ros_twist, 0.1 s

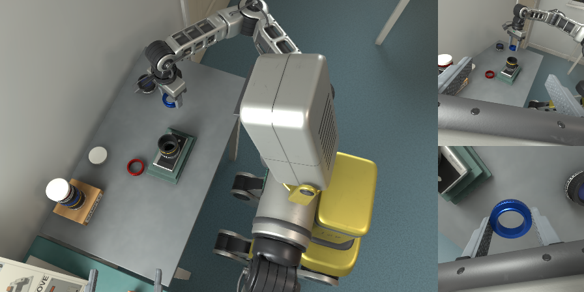R 448 -208 818, 0 0 -100, 90 -44 0, 56. L 320 302 1048, 30 -93 -21, -95 -30 -7, 110. Base. Camera 140 264 1737, 12 -36 -92, -96 -29 -1

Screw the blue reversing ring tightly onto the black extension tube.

right_twist: {linear: {x: -0.019, y: 0.145, z: 0.083}, angular: {x: -0.02, y: -0.02, z: 1.73}}
right_gripper: {position: 0.046}
left_twist: {linear: {x: 0.000, y: 0.000, z: 0.000}, angular: {x: 0.00, y: 0.00, z: 0.00}}
left_gripper: {position: 0.110}
cmd_vel: {linear: {x: 0.000, y: 0.000}, angular: {z: 0.00}}
